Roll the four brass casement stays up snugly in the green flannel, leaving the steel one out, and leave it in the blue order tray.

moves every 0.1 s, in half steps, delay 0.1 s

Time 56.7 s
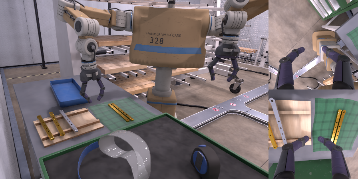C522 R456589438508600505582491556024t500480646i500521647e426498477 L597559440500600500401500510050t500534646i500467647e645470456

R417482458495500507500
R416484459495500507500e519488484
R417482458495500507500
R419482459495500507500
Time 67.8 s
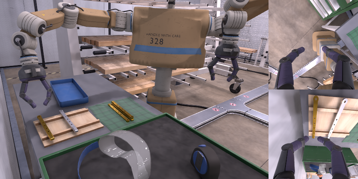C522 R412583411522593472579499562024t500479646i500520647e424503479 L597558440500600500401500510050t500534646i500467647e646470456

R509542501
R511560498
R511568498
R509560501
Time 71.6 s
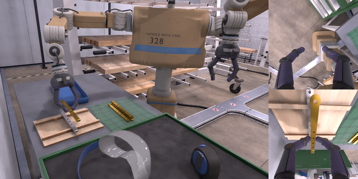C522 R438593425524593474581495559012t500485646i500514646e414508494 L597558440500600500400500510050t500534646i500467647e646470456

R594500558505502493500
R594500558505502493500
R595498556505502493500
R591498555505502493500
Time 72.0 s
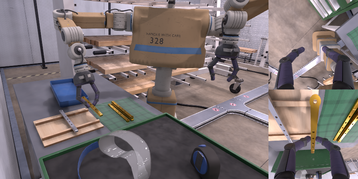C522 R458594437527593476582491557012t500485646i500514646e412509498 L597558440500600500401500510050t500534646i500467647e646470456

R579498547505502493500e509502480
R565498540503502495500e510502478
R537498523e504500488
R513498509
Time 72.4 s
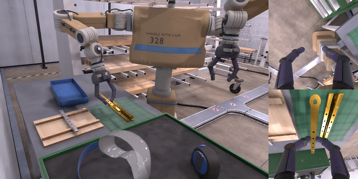C522 R476594448530593478582486555012t500485646i500514646e414510494 L597559440500600500401500510050t500534646i500467647e645470456

hold
hold
hold
hold
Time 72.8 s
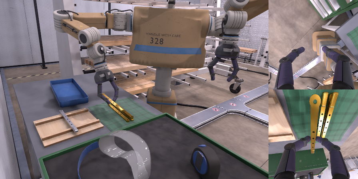C522 R476594448531593478582486555012t500485646i500514646e414510494 L597558440500600500401500510050t500534646i500467647e645470456

hold
R500498500
hold
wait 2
R514506512502500497500
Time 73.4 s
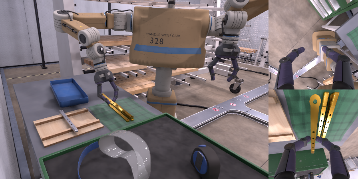C522 R476595448531593478582486555012t500485646i500514646e414510494 L597559440500600500401500510050t500534646i500467647e646470456

R526518518506500492500
R535526524505502489500
R536532525505502489500
R527530521505500493500
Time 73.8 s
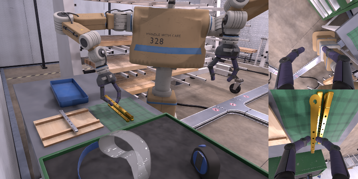C522 R481599451535592481582480554012t500485646i500514646e414513493 L597559440500600500401500510050t500534646i500467647e646470456

R512526511502500497500
R505522506
R503518502t500511495i500483493
Rt500504498i500494498
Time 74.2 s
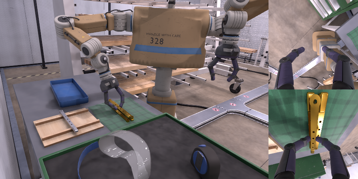C522 R484605454538591483581476553012t500485646i500514646e415518492 L597559440500600500401500510050t500534646i500467647e646470456

Rt500499500i500501501
R499504502t500498500i500503501
hold
hold
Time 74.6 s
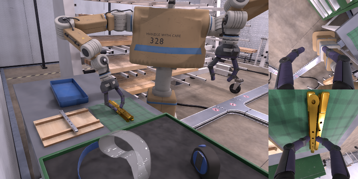C522 R484606454539591483581475553015t500483646i500514645e415518492 L597559440500600500401500510050t500534646i500467647e645470456

Ri500502501
hold
Ri500503501
hold
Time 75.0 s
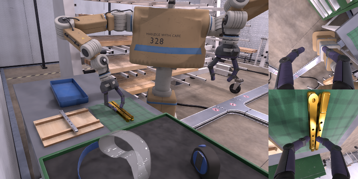C522 R484606454539590483581475553016t500483646i500515645e415518492 L597559440500600500401500510050t500534646i500467647e645470456

hold
R501480503i500503502
R497456501t500496500i500506502
R490434493499494504500i500504501
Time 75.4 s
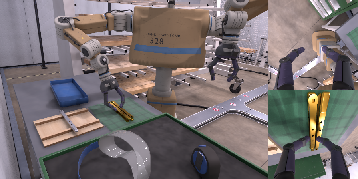C522 R484604454539591483581476553019t500482646i500518646e415516493 L597559440500600500401500510050t500534646i500467647e645470456

R480420486500488510500t500495500i500504500e504450488
R478420482504474522500e519438462
R479430481507462532500t500496500i500504500e539438437
R480438479511456537500e551436426
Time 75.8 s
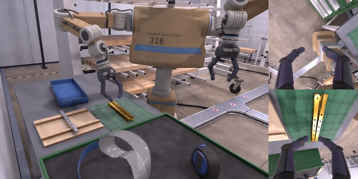C522 R480590451533594487577482561028t500477646i500522647e416507490 L597558440500600500400500510050t500534646i500467647e645470456

R483444483514454536500t500497500i500503500e563430427
R486454488511462530500e564432442
R490466490510474521500e551444462
R495480497506486512500
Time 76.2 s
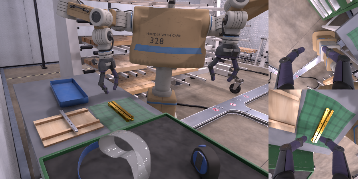C522 R475579447511599501557493582035t500474646i500525647e427493478 L597559440500600500401500510050t500534646i500467647e645470456

R497492501
hold
R501498503
hold
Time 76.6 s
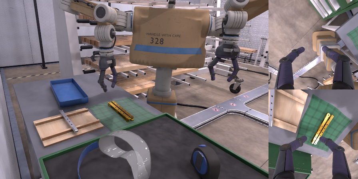C522 R474577447506600504552493585035t500474646i500526647e431489475 L597558440500600500401500510050t500534646i500467647e646470456

hold
B500500498
B500500489
B500500477
B500500465
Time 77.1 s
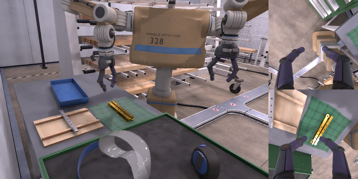C522 R473577448506600504554493584035t500474646i500526647e430489477 L595559439500600500401500512050t500534646i500467647e645470455

B500499455
B500500444
B500500436
B500500430
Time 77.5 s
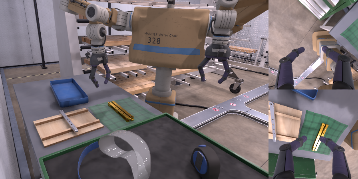C522 R462577461507600503566493575035t500474646i500526647e425489493 L582559433500600500404500527050t500534646i500467647e634470443

B500500426
B500500423
B500500424
B500500424
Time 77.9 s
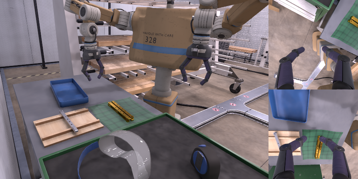C522 R449577485507600501583493555035t500474646i500526647e421489529 L557559428500600500414500550050t500534646i500467647e608470422

B500500430
B500500435
B500500442
B500500451
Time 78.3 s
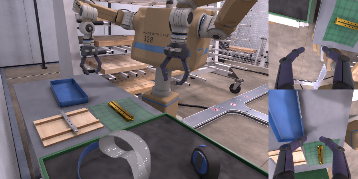C522 R443577506507600500592493538035t500474646i500526647e424489554 L538558428501600500425500566050t500534646i500467647e587470413

B500500462
B500500473
B500500485
hold
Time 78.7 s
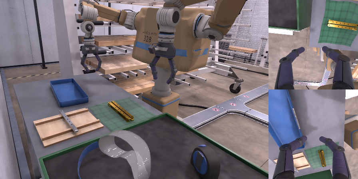C522 R442577515507600499595493530035t500474646i500526647e427489564 L530558430501600500431500573050t500534646i500467647e578470410

hold
hold
hold
hold
R518506481499496502500t500499500i500501500e505492472 L488514506499482502500
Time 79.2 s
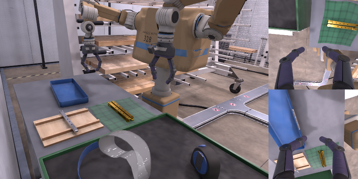C522 R442577515507600499595493530035t500474646i500526647e427489565 L530559430500600500431500573050t500534646i500467647e577470410

R533514459497492501500t500497500i500503500e509490448 L473532511501464503500
R543520445497490501500e511500435 L462544513502452504500
R548524438496490502500t500497500i500503500 L457548514502446504500
R553526437496488502500 L455550515502442504500
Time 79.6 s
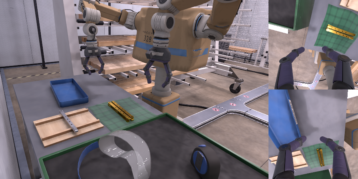C522 R447580507507600499594494535040t500471646i500528647e429488556 L524565431499600500417499555050t500534646i500467647e571474410

R553524437494488501500t500498500i500503500 L456548518502442504500i500499500
R554524435494488501500i500502500 L455550520505442503500
R553524434496488502500t500497500i500503500 L454552517505442503500
R553524434496488502500t500498500 L455552515505442503500
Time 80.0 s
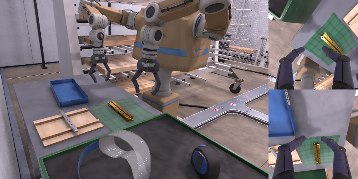C522 R460587491506600497590496544045t500469646i500531647e436494535 L513578435497600503400497509051t500534646i500466647e557486411

R551524436494490501500t500497500i500503500 L454550517506442502500t500501500
R551524436494490501500e543520437 L454550517506442499500
R550524438494488501500t500498500i500502500e550518438 L456550518506444499500
R545522446496490502500 L461542514506452499500
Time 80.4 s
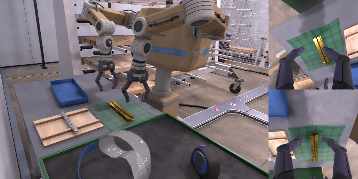C522 R470592478506600495586498550050t500466646i500533647e443497524 L503588438496600505405498470051t500534646i500466647e550494413

R537518457496492502500 L469534513504460501500
R521508476 L484518509502476501500
R507500493497498501500
L501496503
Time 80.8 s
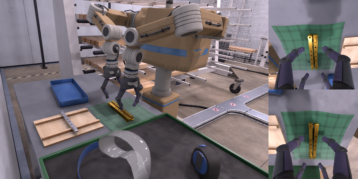C522 R477596469505600494583499556052t500465646i500534647e451501516 L497596440495600507417500444052t500535646i500466647e545502416

hold
hold
hold
R501498506
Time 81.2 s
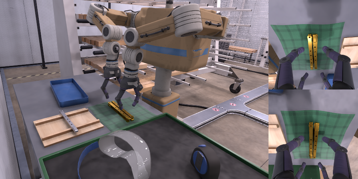C522 R477596469505600493583500556052t500465646i500534647e451501516 L496596440495600507417500444052t500535646i500466647e545502416

hold
hold
hold
R501514503 L502516501
R501532503 L502534501
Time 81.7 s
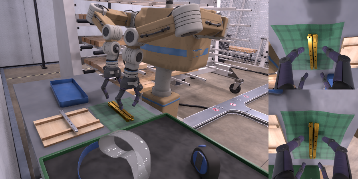C522 R477596469505600493583500556052t500465646i500534647e451501516 L496596440495600507417500444052t500535646i500466647e545502416

R501542503 L501542503
R501544503 L502544501
R501542503 L502542501
R502534501 L502534504
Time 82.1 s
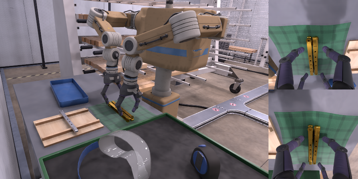C522 R477605469505600493583500556052t500465646i500534647e452507515 L496605440495600507417500444052t500535646i500466647e543508417

R502520501 L503518502
L502502501
hold
Rt500501500i500499500 Li500501500
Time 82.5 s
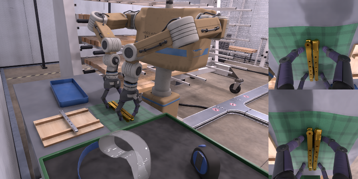C522 R477610469505600493583500556052t500465646i500534647e452511514 L496610440495600507417500444052t500535646i500466647e543512418

Rt500504500i500493499 Lt500496500i500507499
Ri500496500 Li500504500
Ri500495499 Li500505499
Rt500504500i500498500 Lt500496500i500502500
Rt500503499i500496499 Li500504499
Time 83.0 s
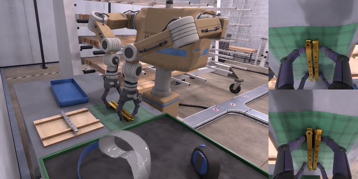C522 R477610469505600493583500556044t500469646i500530646e452511514 L496610440495600507417500444044t500531646i500471646e543512418

Rt500506498i500491498 Lt500494499i500509498
Rt500509498i500487497 Lt500492498i500514497
Rt500505500i500492499 Lt500499500i500499501
Rt500506499i500492498 Lt500498500i500500501
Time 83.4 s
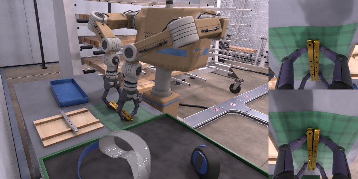C522 R477610469505600493583500556031t500475645i500523645e452511514 L496610440495600507417500444032t500526645i500477645e543512418

Rt500505499 Lt500500501i500496502
Rt500499501i500504502 Li500498501
hold
Ri500504502
Ri500502500
Ri500500499
Rt500501500
Ri500499500 L502498504
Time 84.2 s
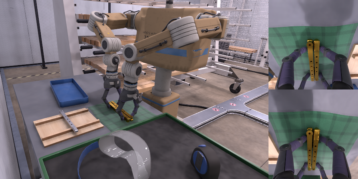C522 R477610469505600493583500556036t500473646i500526646e452511514 L496610440495600507417500444036t500527646i500474647e543512418

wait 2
L501496503t500499499
Rt500501499
hold
Rt500498499i500503500 Lt500502500i500498500
hold
R502496504t500498500 Lt500502500
Lt500501500
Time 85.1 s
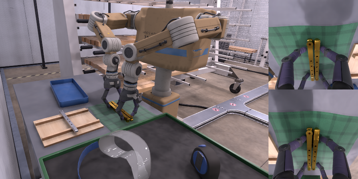C522 R477610469505600493583500556039t500472646i500528647e452511514 L496610440495600507417500444039t500528646i500473647e543512418

R501494503t500497501i500502500 L502494501t500503500i500497499
R501488503i500502500 L502486501t500503500
R499470502499496502500t500497500i500503500 L500470500500506500500t500504500i500496500
R494448498501486503500 L497450498497514501500t500502500e496460502
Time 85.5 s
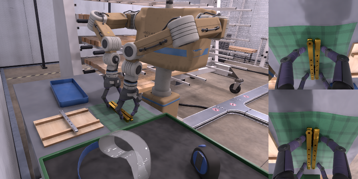C522 R477607469505600492582501557045t500469646i500530647e452508515 L496607440495600507416500445045t500532646i500470646e543510417

R487444494499472504500i500502500 L488444492495528504500e495452507
R480460491499454509500 L483458486492544504500
R474476489498444511500 L478476482491554506500
R471486490499442512500 L476486481489558505500
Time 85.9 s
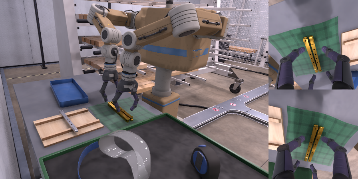C522 R473599467502600493565504576047t500468646i500531647e452502515 L493599438493600504405495468047t500533646i500468647e542502418

R472488488498442513500t500499500i500501500 L476488481489558505500i500499500
R472488488498442513500 L478488482488558506500
R472488488501442513500 L479488481487556505500
R472488488503440514500 L478488480488558504500
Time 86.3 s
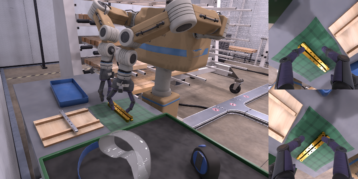C522 R466597464496600492520509598049t500467646i500532647e455496513 L487597432490600499402491517048t500533646i500468647e539497422

R473490486503442514500e509500494 L476488481488558504500
R472490488504442512500e503508495 L478488482486558503500e489498516
R472490488504442512500e503506495 L476488481486558500500t500501500e491504513
R472488488504442512500e506504495 L479488481486556500500e489508512
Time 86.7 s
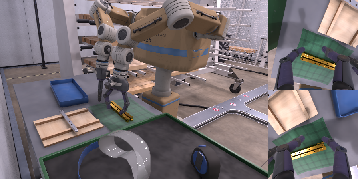C522 R460595461491599491481507598049t500467646i500532647e457496512 L482595428488599495416493553048t500533646i500468647e538496425

R474490489505446513500e503510495 L480490484487554501500e489510512
R478490492505454511500e503510495 L483492486488546499500e490510510
R486492495503468507500e502508497 L490494490490532500500
R496496499501486503500 L497496498
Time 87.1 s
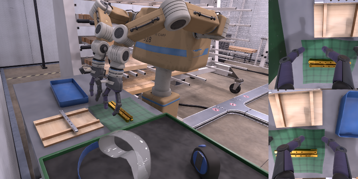C522 R454593458486599490444500583049t500467646i500532647e457497512 L477593424486599490443500582049t500533646i500468647e536497427

L502496501
L503496502500500500500
hold
hold
R503522502 L502522501
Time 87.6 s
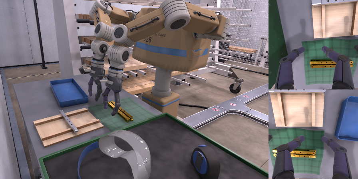C522 R454593458486599490443500582049t500467646i500532647e457497512 L477593424486598490444500583049t500533646i500468647e536497427

R503546502 L502546501
R503560502e504558491 L503560502e492558502
R501562503499502502500e506562492 L502562504e492560504
R502552504e507552493 L503552502e493550507
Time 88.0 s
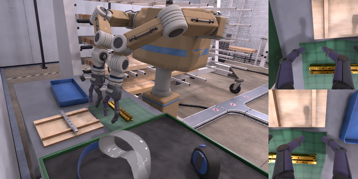C522 R454606458486599491444500583049t500467646i500532647e458507510 L477606424486599490443500582049t500533646i500468647e534507428

R502536504e505540496 L502536504
R502516504 L503516502
R502504504 L503504502
hold
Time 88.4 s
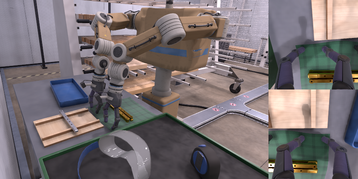C522 R454610458485598490444500583049t500467646i500532646e458511510 L477610424486598490443500582049t500533646i500468646e534511429

Ri500502500
Ri500502501
L502500501i500499501
R502500504t500504500i500497501 Lt500496500i500504500
Ri500496501 L503500502
Rt500505500i500496500 Lt500495500i500505500
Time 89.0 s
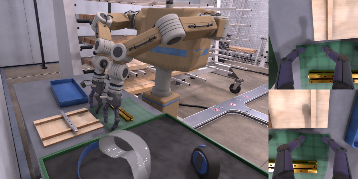C522 R454610458485598490444500583046t500468646i500531646e458511510 L477610424486598490443500582047t500532646i500468646e534511429

Rt500505500i500495500 Lt500495500
Rt500505500 Li500504500
Rt500505500i500496500 Lt500495500i500504500
Rt500505500i500496500 Lt500495500i500499500
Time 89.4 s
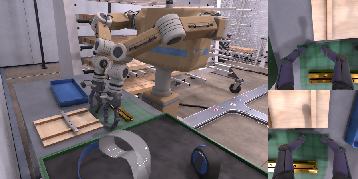C522 R454610458485598490444500583040t500471646i500528646e458511510 L477610424485598490444500583040t500529646i500472646e534511429

Rt500506500i500496501 Lt500495500
Ri500496501 Lt500495500
Rt500506499i500496500 Lt500494500
Rt500502499i500495500 L506500499
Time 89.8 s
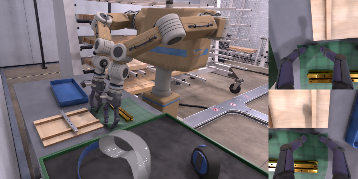C522 R454610458486598490444501583035t500473647i500525647e458511510 L477610425485598491444499583038t500527647i500471646e534511428

Ri500495500 Lt500494499
R502502501 Lt500493499
Ri500495500
hold
Ri500496500 Lt500494498i500507499
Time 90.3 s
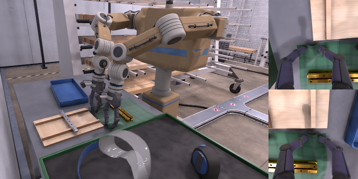C522 R454610458485598490444500583030t500474646i500521646e458511510 L477610425485598491444499583034t500522646i500471646e534511428

Ri500496500 Lt500485494i500521494
Lt500476489i500533487
Ri500496500 Lt500478490i500532486
Ri500497501 Lt500485494i500521491
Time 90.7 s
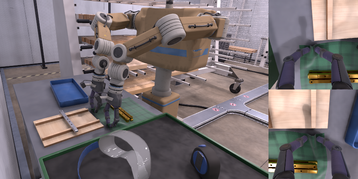C522 R454611458486598490444500583025t500475646i500517646e458511510 L477611424485598490443500582003t500508641i500489641e534511428

Rt500508498i500490496 Lt500485494
Rt500518494i500477489 L502496501t500485493i500521490
R502500504t500526490i500469482 Lt500483492i500522489
Ri500476486 Li500523488
